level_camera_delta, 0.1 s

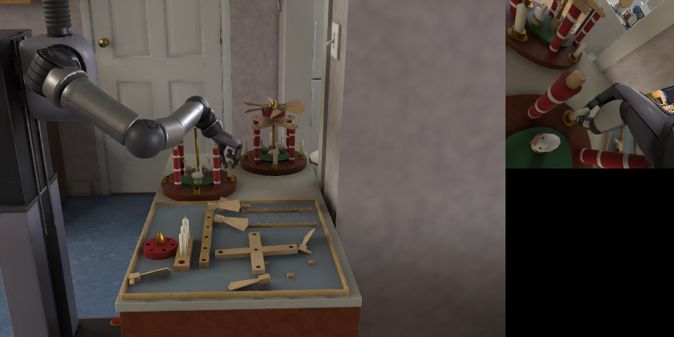R -69 528 1431, -3 100 3, 100 3 3, 4, tips 14 27 104, 13 48 105, 5 38 52, -9 36 47. Base. Camera 598, 0 35 94, 100 1 0

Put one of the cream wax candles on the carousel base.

R500501500500500500502t500498500i500501500m500500500r500500500 B500500500
